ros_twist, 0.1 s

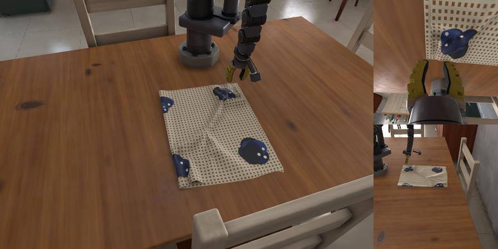R 127 216 66, -18 -15 -97, 66 -75 -1, 32. Camera 816 422 576, -59 -34 -74, -51 86 0

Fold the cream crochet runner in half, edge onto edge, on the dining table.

twist: {linear: {x: 0.011, y: 0.011, z: 0.001}, angular: {x: 0.09, y: 0.01, z: 0.35}}
gripper: {position: 0.058}
